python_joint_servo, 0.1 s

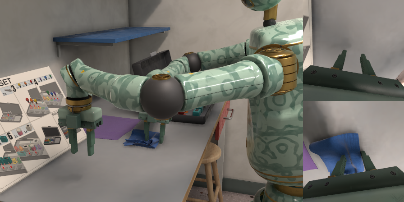R joints 91 6 -92 89 -139 104 -39, 481 37 14, 6 -1 -100, -100 0 -6, 44. L joints 96 50 -82 80 122 -113 -24, 589 352 91, -1 1 -100, -100 0 1, 41. Torso joints 218. Base. Camera 136 1094 469, 31 -91 -27, -95 -31 -1
right.servo_j([1.592, 0.099, -1.613, 1.553, -2.422, 1.820, -0.676])
right.gripper.move(0.044)
left.servo_j([1.682, 0.878, -1.424, 1.390, 2.125, -1.976, -0.421])
left.gripper.move(0.041)
torso.move(0.218)
base.move(0.000, 0.000, 0.000)

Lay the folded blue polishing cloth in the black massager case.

right.servo_j([1.587, 0.100, -1.616, 1.543, -2.434, 1.802, -0.677])
right.gripper.move(0.038)
left.servo_j([1.683, 0.876, -1.424, 1.385, 2.125, -1.977, -0.424])
